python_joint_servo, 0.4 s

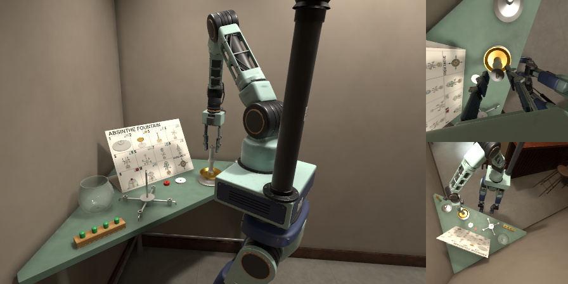R joints 20 39 -23 108 24 38 19, 404 -296 191, 0 -1 -100, -97 -24 0, 46. Torso joints 411. Base. Camera -226 706 658, 50 -80 -35, -84 -54 5
arm.servo_j([0.346, 0.678, -0.409, 1.879, 0.417, 0.660, 0.326])
arm.gripper.move(0.046)
torso.move(0.411)
base.move(0.000, 0.000, 0.000)

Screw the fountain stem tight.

arm.servo_j([0.512, 0.647, -0.199, 1.880, 0.203, 0.629, -0.346])
